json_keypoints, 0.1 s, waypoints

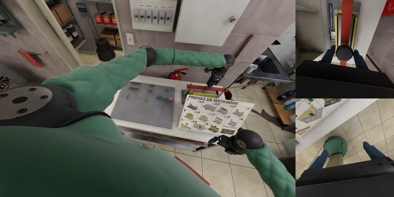R 411 -305 162, 0 0 -100, 0 -100 0, 110. L 836 -137 209, 0 0 -100, 98 19 0, 57. Base. Head 29 57. Camera 124 27 855, 47 26 -84, 48 -88 -1
{"right": {"points": [411.6, -305.3, 281.6, 411.3, -240.2, 161.6, 411.3, -370.2, 161.6]}, "left": {"points": [835.6, -136.3, 328.9, 873.4, -129.2, 209.0, 798.2, -143.9, 208.9]}, "base": [0.0, 0.0, 0.000], "head": [0.499, 1.001]}

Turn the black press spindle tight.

{"right": {"points": [411.4, -305.1, 281.2, 411.2, -240.2, 161.2, 411.2, -370.2, 161.3]}, "left": {"points": [835.4, -136.9, 329.8, 853.4, -133.1, 209.8, 817.5, -139.9, 209.8]}, "base": [0.1, 0.3, 0.000], "head": [0.495, 0.999]}
